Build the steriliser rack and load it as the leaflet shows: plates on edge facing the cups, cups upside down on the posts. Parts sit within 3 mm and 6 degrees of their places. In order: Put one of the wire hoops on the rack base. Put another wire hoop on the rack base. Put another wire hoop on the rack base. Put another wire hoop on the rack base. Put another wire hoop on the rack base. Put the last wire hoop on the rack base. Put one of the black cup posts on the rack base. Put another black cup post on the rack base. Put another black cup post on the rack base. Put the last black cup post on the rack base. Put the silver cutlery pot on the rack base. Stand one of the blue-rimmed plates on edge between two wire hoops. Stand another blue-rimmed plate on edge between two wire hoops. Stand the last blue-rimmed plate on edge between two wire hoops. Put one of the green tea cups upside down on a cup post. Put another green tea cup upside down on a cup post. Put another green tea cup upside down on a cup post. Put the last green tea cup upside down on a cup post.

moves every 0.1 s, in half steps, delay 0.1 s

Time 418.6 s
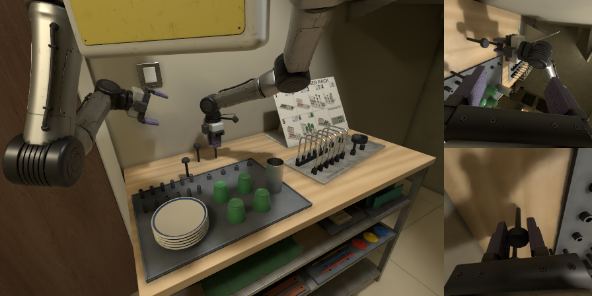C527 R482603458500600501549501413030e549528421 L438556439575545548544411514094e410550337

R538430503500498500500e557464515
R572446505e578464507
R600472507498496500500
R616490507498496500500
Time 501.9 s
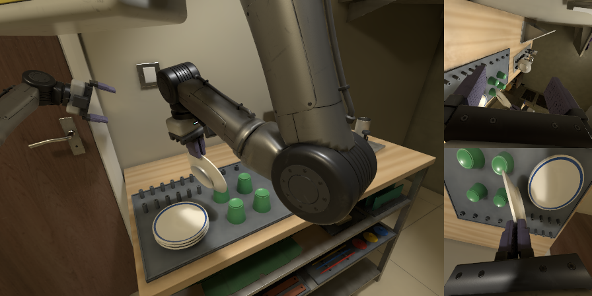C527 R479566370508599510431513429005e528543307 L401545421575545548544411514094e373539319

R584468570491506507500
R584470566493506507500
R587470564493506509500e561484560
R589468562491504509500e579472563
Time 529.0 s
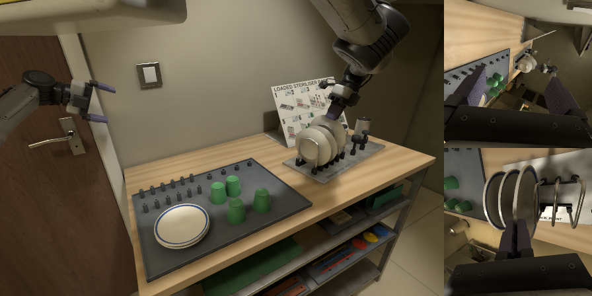C527 R591574434461592492573536558005e571507370 L401545421575545548544411514094e373539319

R499530494
R500510498
hold
hold
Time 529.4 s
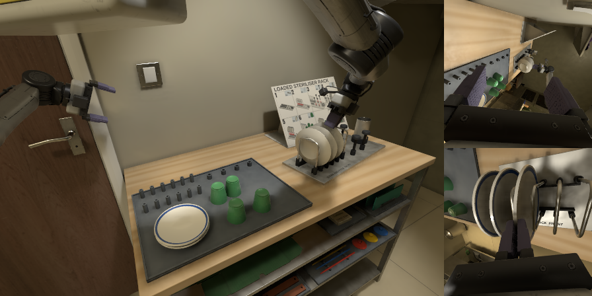C527 R591580433460591494573536559005e569509371 L401545421575545548544411514094e373539319

hold
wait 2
R502500502
R504502502
R504504502
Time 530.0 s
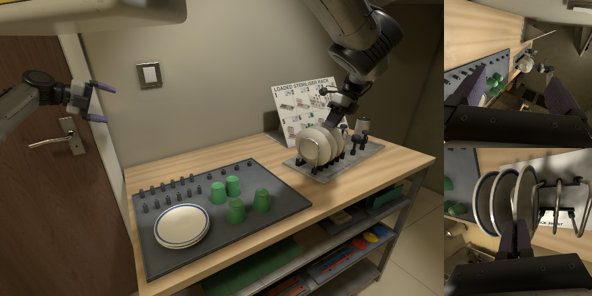C527 R591580433460591494573536559005e569509371 L401545421575545548544411514094e373539319

R502504500
R502506500
R502508500
R502510500
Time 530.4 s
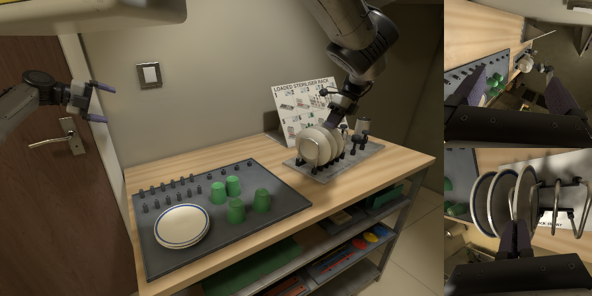C527 R591580434460591494573536559005e568509373 L401545421575545548544411514094e373539319

R500500500500500500500
R498500498500500498500
hold
hold
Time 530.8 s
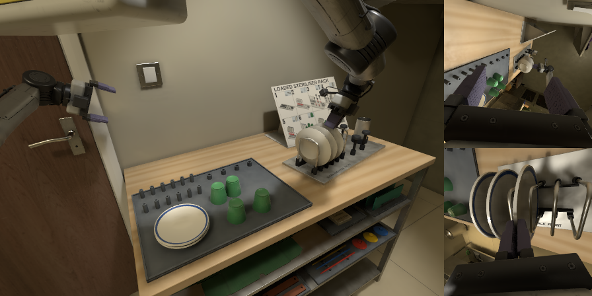C527 R591581434460591494573536559005e568509373 L401546421575545548544411514094e373539319

hold
hold
R500500500500500498514
hold
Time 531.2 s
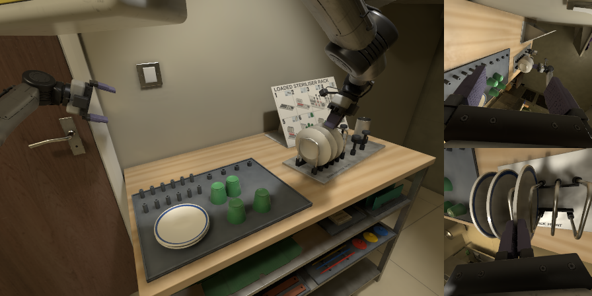C527 R591581434460591494573536559005e568509373 L401545421575545548544411514094e373539319

hold
hold
hold
hold
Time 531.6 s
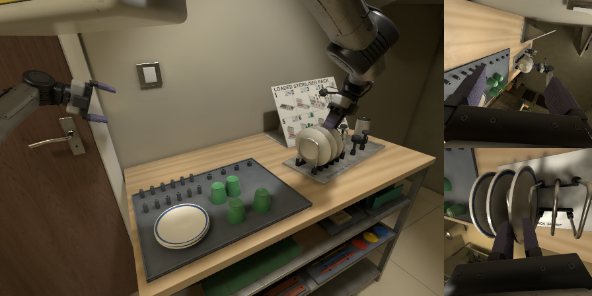C527 R591581434460592494573535559019e568509372 L401545421575545548544411514094e373539319

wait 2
R502484498
R498468498
R487464493496500496500
R467470487493502493500
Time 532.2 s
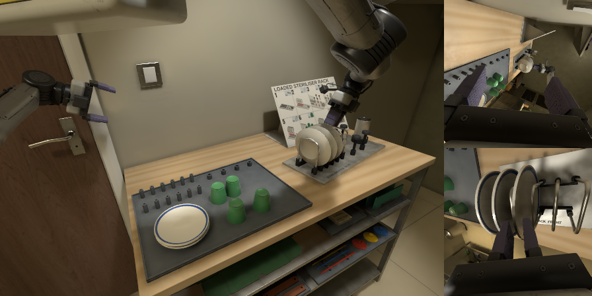C527 R591577433461592494573535558019e570509370 L401545421575545548544411514094e373539319

R444484477487502489500
R432494470485502485500
R434506470485500485500
R446514475489500489500
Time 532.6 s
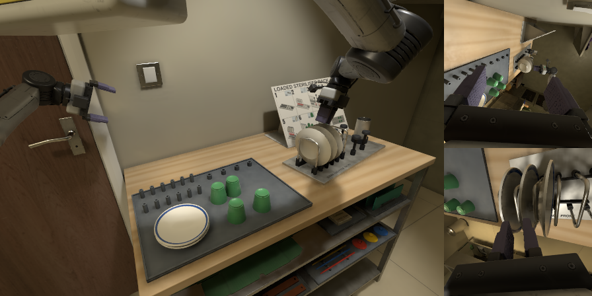C527 R580574429470594486577533555019e573511359 L401545421575545548544411514094e373539319

R467522485492500495500
R483526490
R492526495
R492522495500500500500
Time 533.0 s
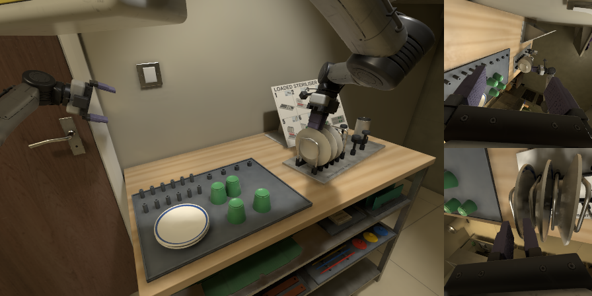C527 R574578425473595482578532553019e572513356 L401545421575545548544411514094e373539319

R496514500
R498506500
hold
R500498500500500500482
hold
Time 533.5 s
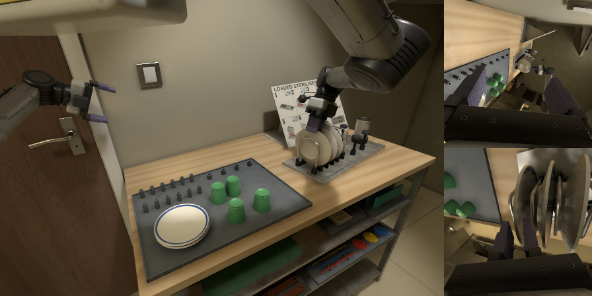C527 R573581425473595482578532553019e571515356 L401545421575545548544411514094e373539319

hold
hold
hold
hold
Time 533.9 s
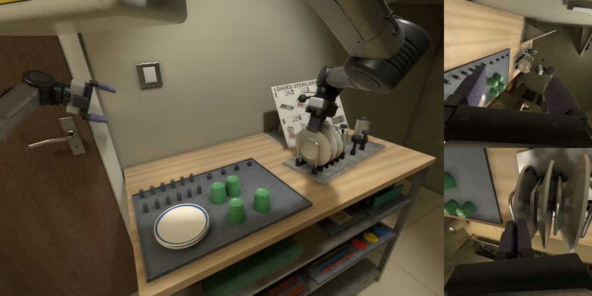C527 R573580425473595482578532553005e571515356 L401545421575545548544411514094e373539319

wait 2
R502496500
R502494500
R502494500500500498500
R502496500502500496500
hold
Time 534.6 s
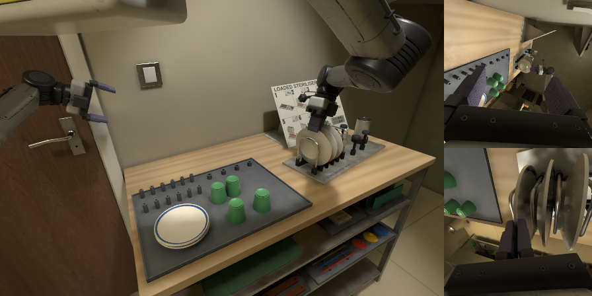C527 R573580425473595482578532553005e572514356 L401545421575545548544411514094e373539319

R502498502502500496500
hold
hold
hold
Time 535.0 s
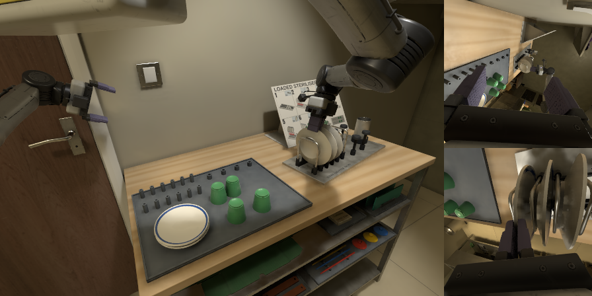C527 R573580425475595483579530553005e572514355 L401545421575545548544411514094e373539319

R502500500
R502502500
R502506500
R502508500
R500508500
R500508500
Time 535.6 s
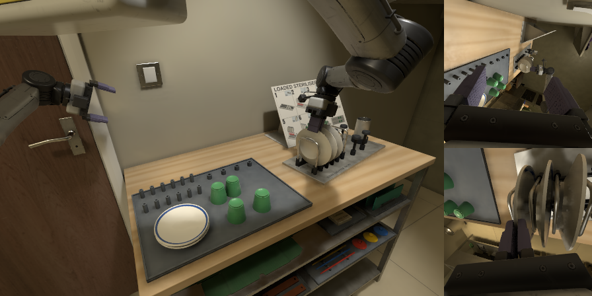C527 R573580425475595483579530554005e572514355 L401545421575545548544411514094e373539319

R500510498
R500500498500500500500
hold
hold
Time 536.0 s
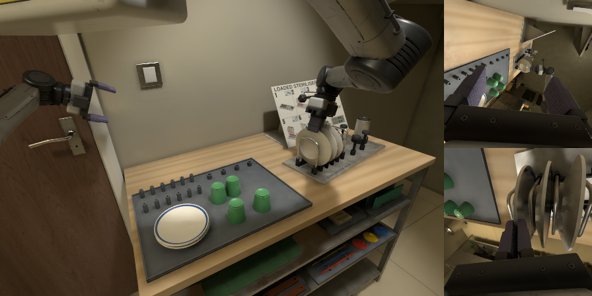C527 R573580425475595483579530554005e572515356 L401545421575545548544411514094e373539319

hold
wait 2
R500500500500500498513
hold
R502500500
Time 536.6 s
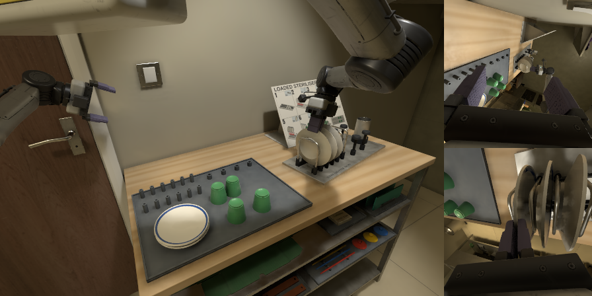C527 R573580425475595483579530554005e572515355 L401545421575545548544411514094e373539319

hold
hold
hold
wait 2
R500476500
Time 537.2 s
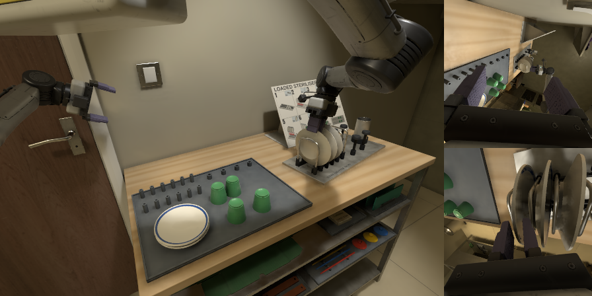C527 R574580425476596483579530554018e572515355 L401545421575545548544411514094e373539319

R496452498
R482440482506494499500
R459450462512486497500
R437482440518476496500
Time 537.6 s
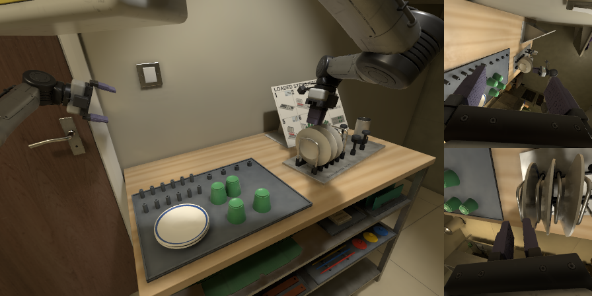C527 R571571423477596485578527557018e575512352 L402545422575545548544411514094e373539319

R424510431523470494500
R417528424523468494500
R415530424525468494500
R417530424525468494500
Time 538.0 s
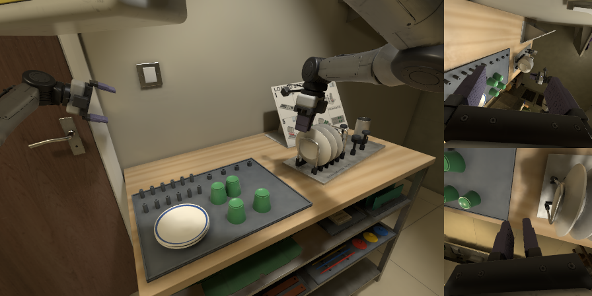C527 R556573409483599496565514575018e578510334 L401545421575545548544411514094e373539319

R417528424525468494500e504486434
R416528426525470494500e501488442
R416528426525470494500
R414528426525468494500
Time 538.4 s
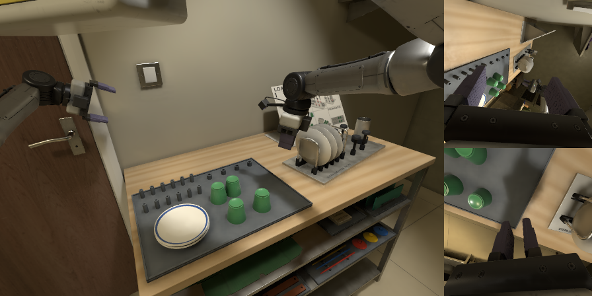C527 R539579394487599511547496588018e579508320 L401545421575545548544411514094e373539319

R415528424523468494500
R415528424523468494500
R416528426525468494500
R414528426525468494500
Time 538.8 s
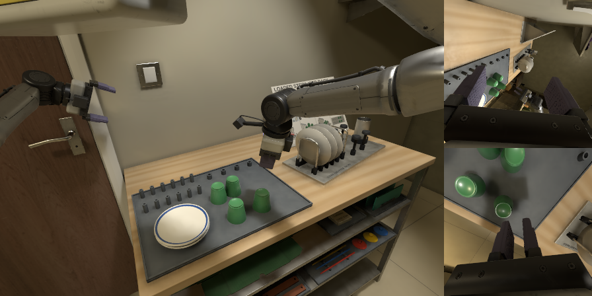C527 R521584378487596524526480594018e575509309 L401545421575545548544411514094e373539319

R414526426525470494500e459518442
R414526426525470492500e455518442
R415526424525468492500
R415526424525468492500
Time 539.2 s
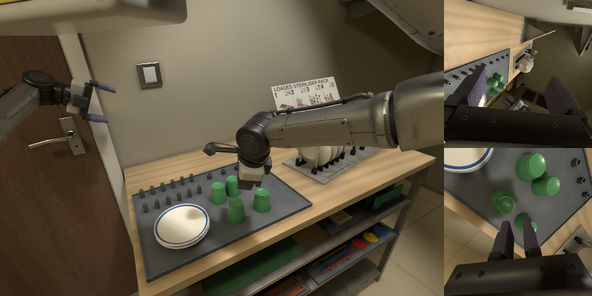C527 R504590363485591538503462592018e567513297 L401545421575545548544411514094e373539319

R417526424525468494500
R414526426525468494500e439510440
R414526426525468492500e437508442
R416528428525470492500e431508444
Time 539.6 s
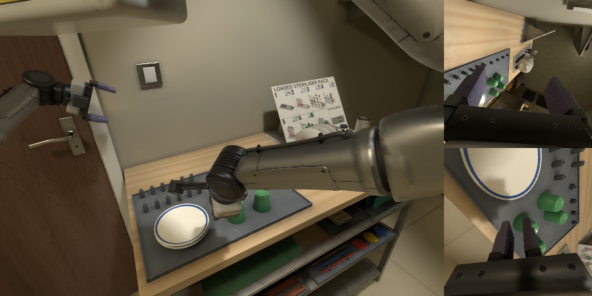C527 R486595347479584549481447583018e555516284 L401545421575545548544411514094e373539319

R422534431523472494500
R446544451514480495500
R472548475508488499500
R492532495
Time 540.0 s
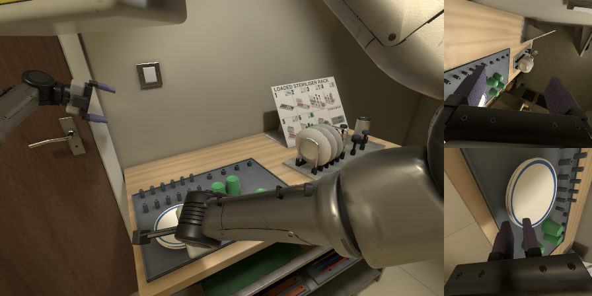C527 R473603335473578556466438571018e541518273 L401545421575545548544411514094e373539319

R500514498
hold
R502500500
hold
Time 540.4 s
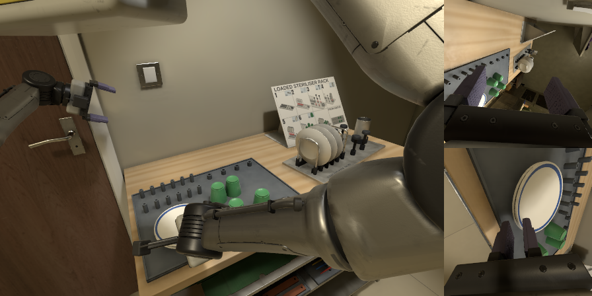C527 R472606335472578556465437570018e538519273 L401545421575545548544411514094e373539319

hold
R500500502
R502500502
hold
hold
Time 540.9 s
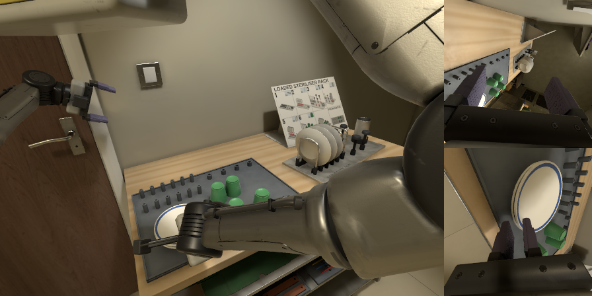C527 R472606335472578556465437570018e538519273 L401545421575545548544411514094e373539319

hold
R495514512
R490526523
R488530527
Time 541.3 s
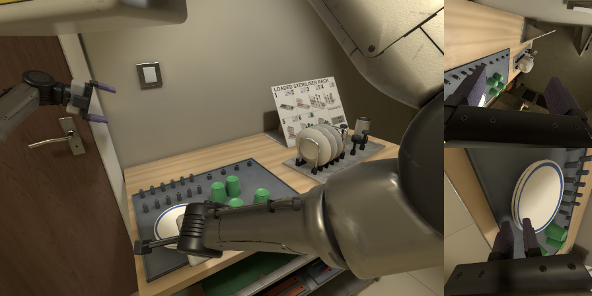C527 R472608336472578556465437570018e538520273 L401545421575545548544411514094e373539319

R490524519e490522521
R495518512
R495514512
R495510506
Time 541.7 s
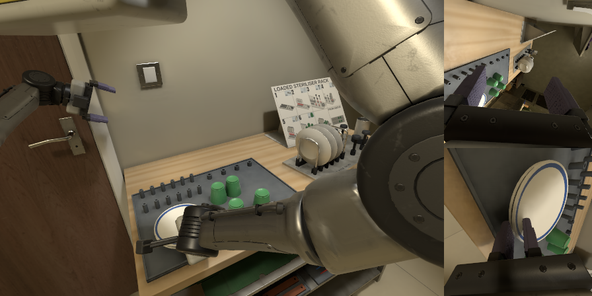C527 R470612340472578556465437570018e535524277 L401545421575545548544411514094e373539319

R498504502
hold
R500500502500500500482
R500500502
hold
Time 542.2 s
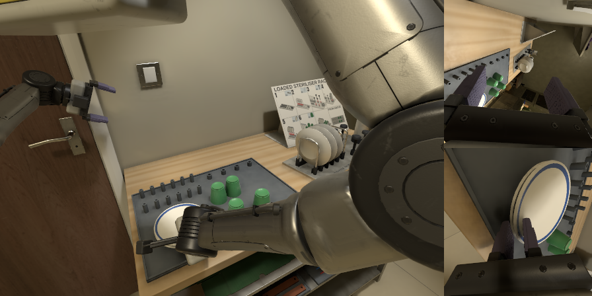C527 R470613341472578556465437570018e534525278 L401545421575545548544411514094e373539319

hold
hold
hold
hold
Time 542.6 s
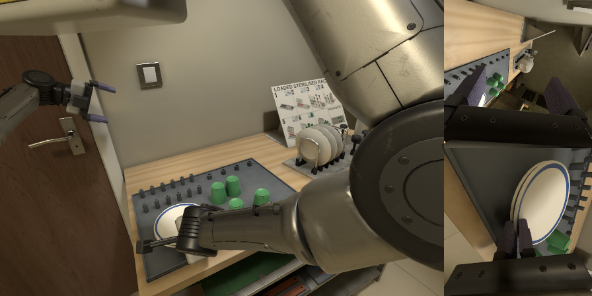C527 R470613341472578557465437569008e534525278 L401545421575545548544411514094e373539319

hold
R502500498504500502500
R502498496508500505500e476488472
R503496494510502505500
R498494498512502505500e440480450
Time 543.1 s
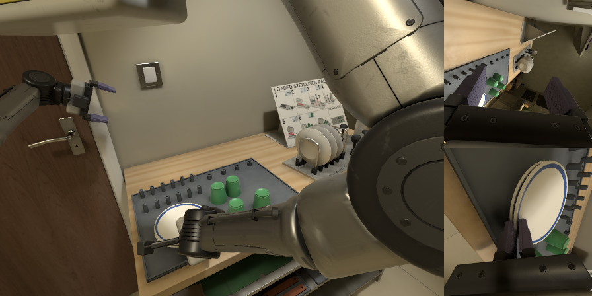C527 R470613341470575559466434567008e532524275 L401545421575545548544411514094e373539319

R493490515515500507500e383476437
R499494506514500505500e324464428
R508502479e324458444
R513506465504500502500e378468471
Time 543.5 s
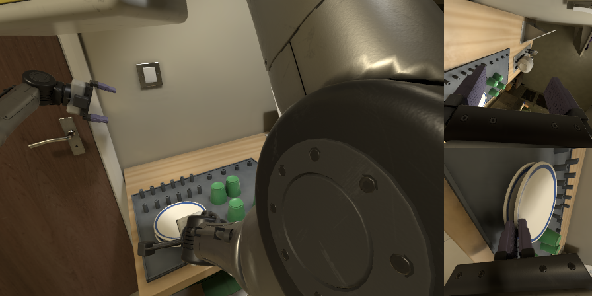C527 R469611343467567566470426560006e510519263 L401545421575545548544411514094e373539319

R512502479510500505500e430484492
R511498493514502505500e454496502
R507498495514502505500
R505498492514502505500
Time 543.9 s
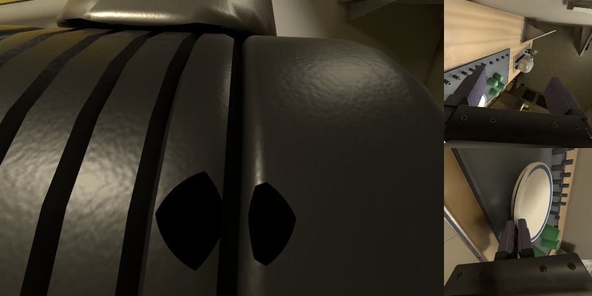C527 R472611337465562570472421555006e491515260 L401545421575545548544411514094e373539319

R505498494510500503512
hold
hold
hold
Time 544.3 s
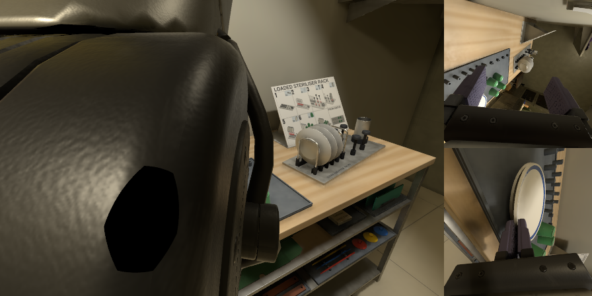C527 R472610336463555575475417549005e486514260 L401545421575545548544411514094e373539319

hold
hold
hold
hold
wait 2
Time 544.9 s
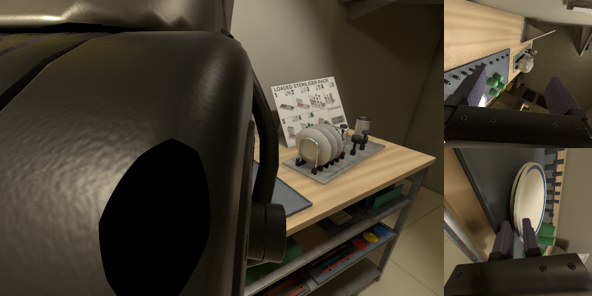C527 R472611336464556575475417550018e486514260 L401545421575545548544411514094e373539319

R500502500
hold
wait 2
R496502504502500502500
R493504509502500504483
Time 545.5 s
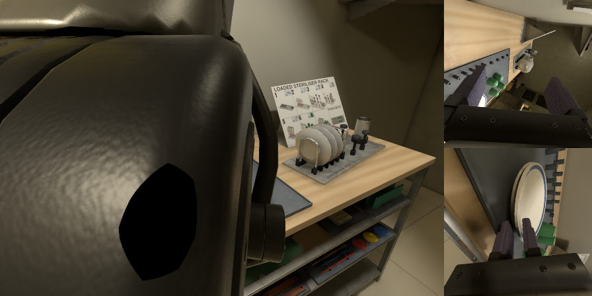C527 R472611336463556575475417550018e486515260 L401545421575545548544411514094e373539319

R495504510
R500502504
hold
hold
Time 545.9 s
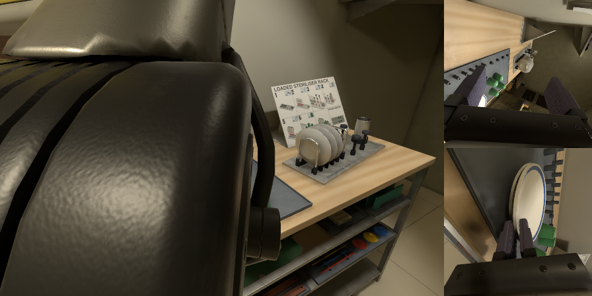C527 R472611338462555575476416549007e486516261 L401545421575545548544411514094e373539319

hold
hold
hold
R503482494496500498500
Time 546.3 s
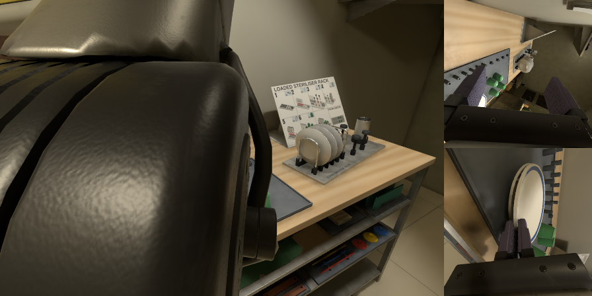C527 R471611338462554575477416548006e486516261 L401545421575545548544411514094e373539319

R503464490490498495500
R503456490481498492500
R502456502479500490500
R496456526489502493500
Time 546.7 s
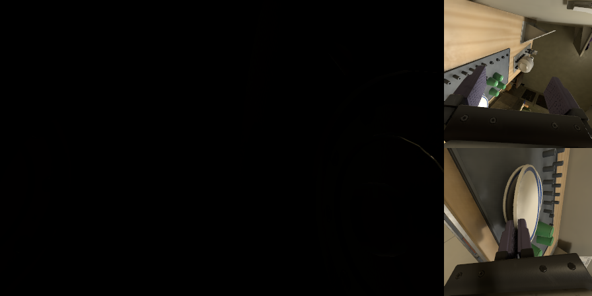C527 R472605336464562570473422556005e493511257 L401545421575545548544411514094e373539319

R500464518490502495500e708526555
R508472503486502495500e679522568
R513478491483500492500
R517468510486504495500
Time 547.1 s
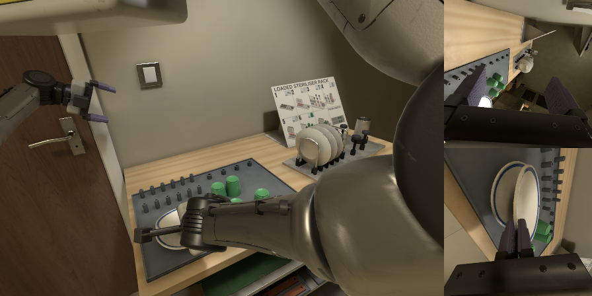C527 R473598338469571564470429564005e531514264 L402545422575545548544411514094e373539319

R534452541488510499500
R556440567490516499500
R565442578492518499500e568500550
R565450580492518499500
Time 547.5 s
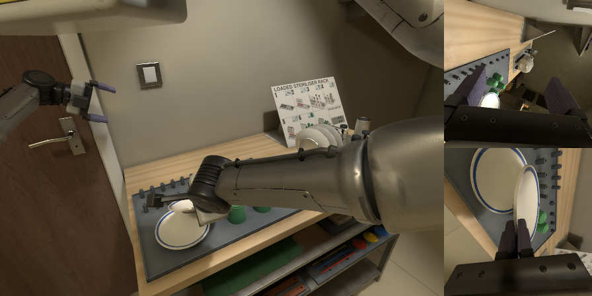C527 R481588347476577559474436572005e546514273 L402545421575545548544411514094e373539319

R569458583490520501500
R575462583488520499500
R577466581488520499500e551500561
R577466579486520499500e550498565
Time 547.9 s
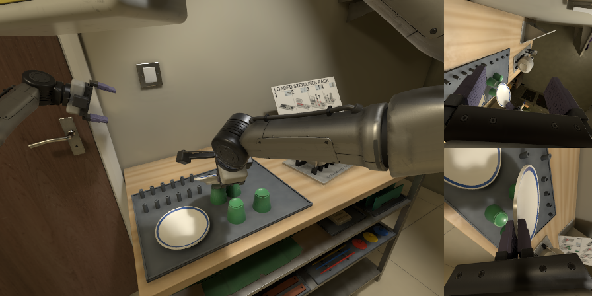C527 R495580364484582555484443580005e557514284 L401545421575545548544411514094e373539319

R579464579486522499500e546496564
R577462577486522499500e544494564
R579462576484522499500
R582462574482522498500
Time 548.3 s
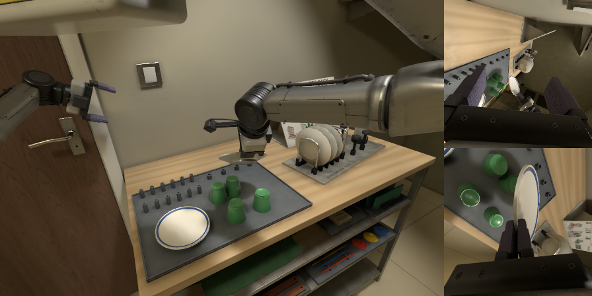C527 R511573380492588548496452588005e567513297 L401545421575545548544411514094e373539319

R582462572482524500500
R580460568482524500500
R582458566480526500500e531484561
R583456562478526502500
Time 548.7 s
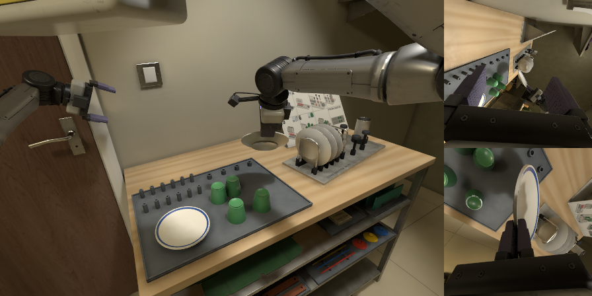C527 R528565394499593536511465593005e574511310 L401545421575545548544411514094e373539319

R583452560476528504500
R577450553475528508500
R570450547475530510500
R563450538477528512500
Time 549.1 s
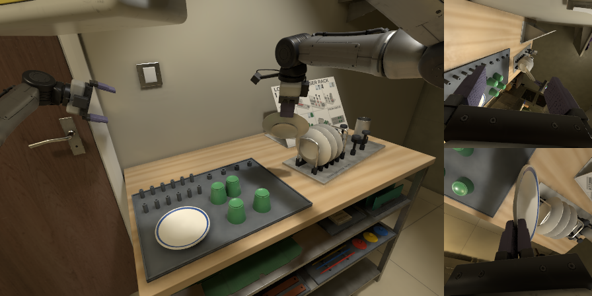C527 R544555406501598518531483594005e579508322 L401545421575545548544411514094e373539319

R554450529477528514500e514482543
R544450520476526516500e517474538
R537450513478524520500e513476531
R527456509482520520500
